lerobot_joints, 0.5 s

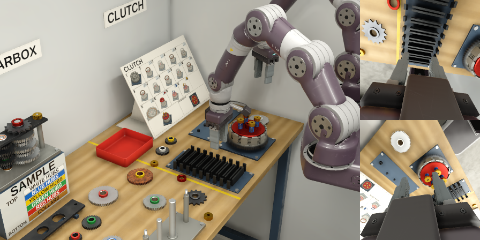R joints 22 11 25 107 1 36 103, 381 -314 239, 1 1 -100, -81 58 0, 50. L joints -25 38 18 96 0 28 17, 427 14 135, -1 0 -100, -14 -99 0, 45. Torso joints 852. Base. Camera -35 1343 1019, 36 -79 -50, -91 -41 0
{"right_j1.pos": 21.6, "right_j2.pos": 11.0, "right_j3.pos": 24.9, "right_j4.pos": 107.3, "right_j5.pos": 0.8, "right_j6.pos": 36.5, "right_j7.pos": 103.3, "right_grip.pos": 53, "left_j1.pos": -25.4, "left_j2.pos": 37.9, "left_j3.pos": 17.7, "left_j4.pos": 96.2, "left_j5.pos": 0.4, "left_j6.pos": 28.5, "left_j7.pos": 17.1, "left_grip.pos": 48, "t1.pos": 852.3, "forward.pos": 0.0, "left.pos": 0.0, "turn_left.pos": 0.0}

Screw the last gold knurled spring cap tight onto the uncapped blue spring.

{"done": true}
